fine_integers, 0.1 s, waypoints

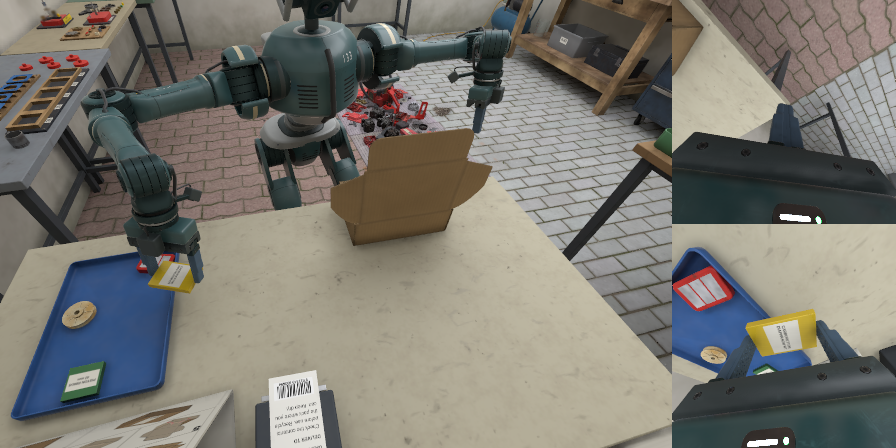R 468 -503 89, 17 -13 -98, 60 80 -1, 84. L 387 338 139, 17 0 -98, -41 91 -7, 0. Base. Camera 931 -392 618, -60 32 -73, 46 89 1
46784,-50268,8880,9256,27858,-1086,8364,38731,33793,13948,-6398,29008,-527,0,0,0,0

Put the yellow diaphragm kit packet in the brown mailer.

45291,-44138,8748,9552,27844,-1152,8137,38745,33743,13969,-6325,29038,-491,39,77,-40,10
